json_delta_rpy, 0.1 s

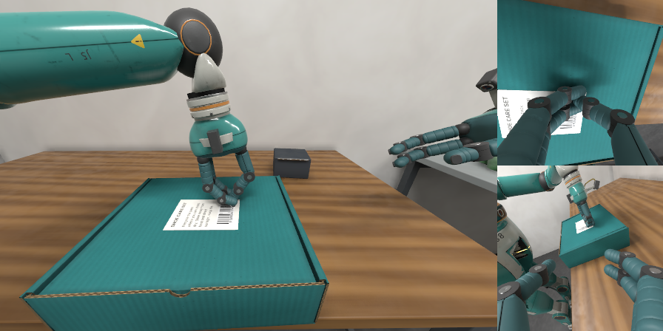R 426 -257 991, -6 94 -35, 94 -7 -34, 65, tips 0 -42 145, 12 41 147, -12 41 146. L 461 28 898, 3 -18 -98, 7 -98 18, 0, tips 0 -1 142, 12 0 145, -12 -2 144. Base. Head 0 24. Camera 200 0 1075, 91 0 -40, 0 -100 0

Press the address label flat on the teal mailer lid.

{"left": {"position": {"x": 2.4, "y": -3.1, "z": 0.5}}}
